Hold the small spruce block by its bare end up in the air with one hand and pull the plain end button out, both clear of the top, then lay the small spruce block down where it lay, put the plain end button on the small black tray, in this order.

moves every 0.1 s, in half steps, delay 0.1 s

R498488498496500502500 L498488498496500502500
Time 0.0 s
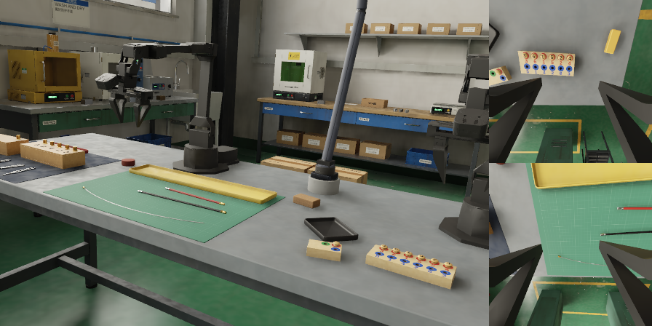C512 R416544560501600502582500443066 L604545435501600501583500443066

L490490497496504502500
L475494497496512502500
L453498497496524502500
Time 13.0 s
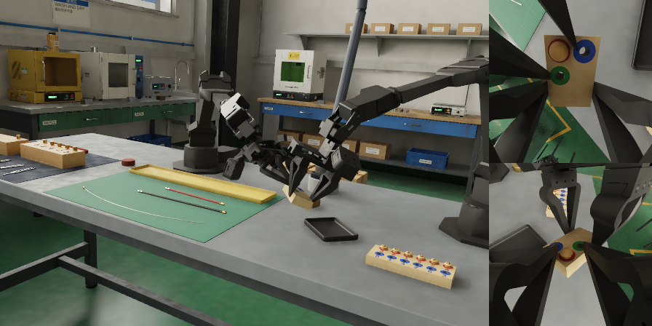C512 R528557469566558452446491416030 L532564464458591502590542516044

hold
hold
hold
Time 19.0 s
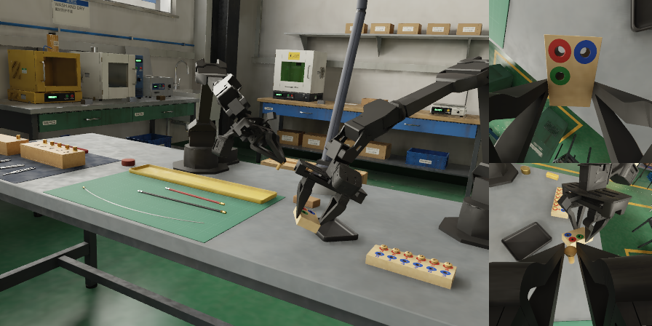C512 R521545479564560453451485414013 L537574455462592499592538490044

R526462550488476521500 L505492487481544494500
R535462542486476522500 L500488486481544496500
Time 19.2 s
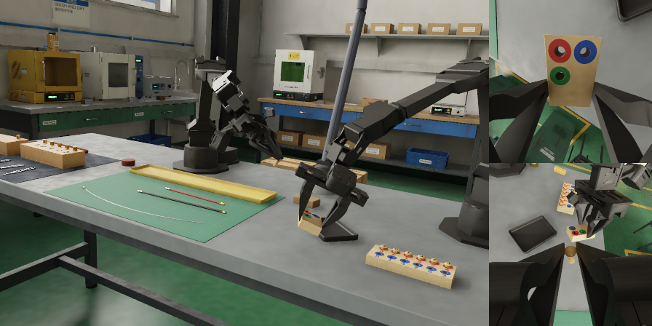C512 R521546482564564456457482411013 L538576455465594500591534476044

R536472536488474521500 L498486486483544496500
R533482529488476521500 L496486486483544496500
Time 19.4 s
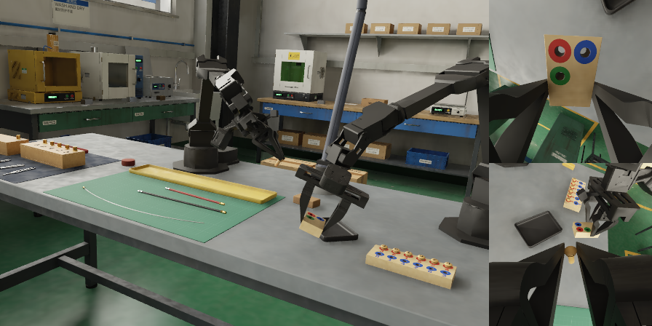C512 R523547485562567460464479409013 L539576455467594500588531463044

R533484523488476521500 L497486488483544496500
R534486516488478521500 L495488492483546496500
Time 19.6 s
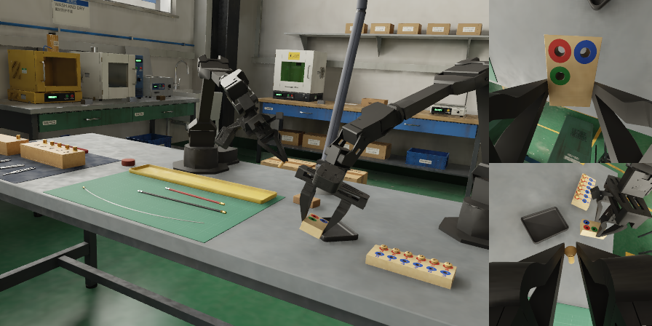C512 R525549488560571464472476407013 L540577455470595501583527451044

R538490516488476521500 L494488497483548496500
R540498514490476521500 L492488499486548498500
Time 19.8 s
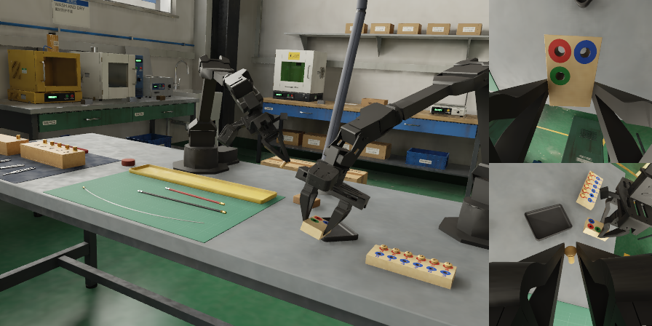C512 R527549490558574466479473406013 L540578455472596501576522439044

R540500512488478521500 L492486501486548498500
R537502510488478523500 L490486501485548496500
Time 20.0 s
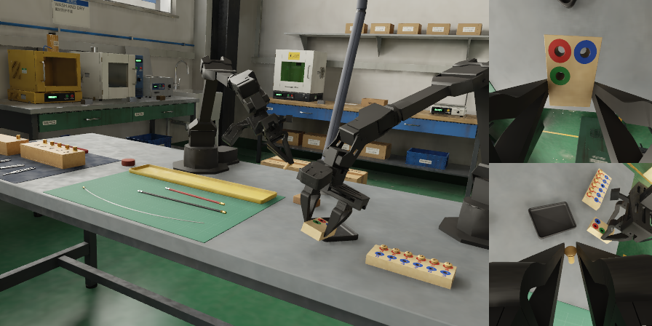C512 R530551491555577469487471405013 L541578454475597501568519429044

R537504508488478523500 L490488501485550496500
R539504506488478523500 L490488501487550495500
